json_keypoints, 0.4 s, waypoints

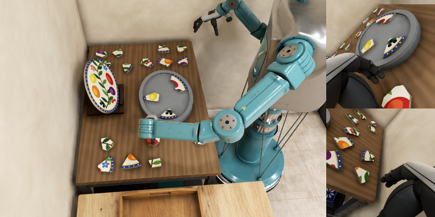R 399 -290 118, 0 0 -100, 100 0 0, 96, tips 15 -12 123, 21 106 124, 4 106 125. L 507 377 50, 0 -1 -100, -30 95 -1, 69, tips 15 -5 124, 24 -89 126, 6 -89 125. Base. Camera 300 1051 1107, 15 -61 -78, -97 -26 2
{"right": {"points": [398.4, -289.6, 237.7, 340.6, -289.8, 117.6, 456.6, -289.3, 117.8], "thumb": [15.1, -12.1, 123.1], "index": [21.2, 105.7, 124.2], "middle": [4.1, 106.4, 125.3]}, "left": {"points": [507.2, 378.2, 169.5, 493.6, 419.2, 49.1, 520.2, 334.5, 50.0], "thumb": [15.0, -5.1, 124.4], "index": [24.1, -88.7, 125.8], "middle": [6.1, -89.1, 125.5]}, "base": [0.0, 0.0, 0.000]}

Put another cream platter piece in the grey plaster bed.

{"right": {"points": [398.6, -290.0, 237.9, 340.7, -290.1, 117.8, 456.7, -289.6, 118.0], "thumb": [15.0, -12.0, 123.1], "index": [21.2, 105.6, 124.3], "middle": [4.0, 106.3, 125.3]}, "left": {"points": [507.1, 381.2, 164.9, 495.3, 424.5, 45.0, 519.4, 338.6, 44.8], "thumb": [15.1, -4.8, 124.4], "index": [24.1, -88.2, 125.8], "middle": [6.1, -89.3, 125.5]}, "base": [0.2, 0.0, 0.000]}
